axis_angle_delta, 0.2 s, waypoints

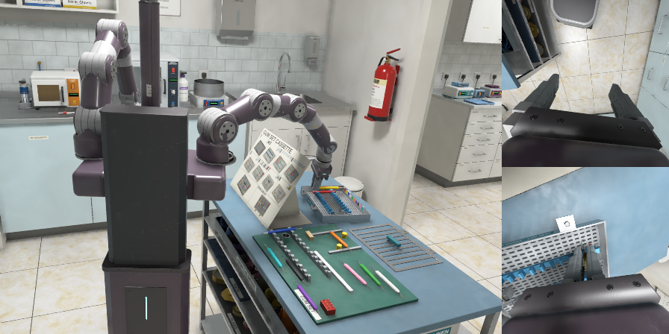R 414 -622 60, 30 4 -95, 95 12 30, 11. L 387 147 199, 0 0 -100, 0 100 0, 94. Base. Camera -1230 -185 776, 93 -9 -36, -7 -100 7

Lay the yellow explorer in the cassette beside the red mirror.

right position: 0.1 0.0 -0.6; rotation: -0.74 -0.65 -0.15 0.3; gripper: 0.0
left position: 0.0 0.0 0.0; rotation: -0.78 -0.62 0.09 0.1
base: 0.0 0.0 0.0
